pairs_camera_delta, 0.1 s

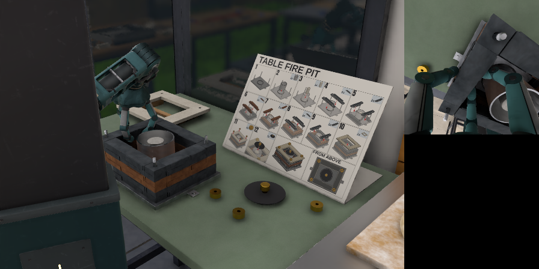R -191 -4 1190, 0 89 46, 68 34 -65, 45, tips 0 -37 153, 24 14 150, -24 14 150. Base. Camera 603, -2 -90 -44

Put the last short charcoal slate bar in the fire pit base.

position x=-1 y=+0 z=+1 grip=+14 thumb thumb_x=+0 thumb_y=-5 thumb_z=+0 index index_x=+8 index_y=+5 index_z=+2 middle middle_x=-9 middle_y=+5 middle_z=+2 | base forward=+0 left=+0 turn_left=+0.0
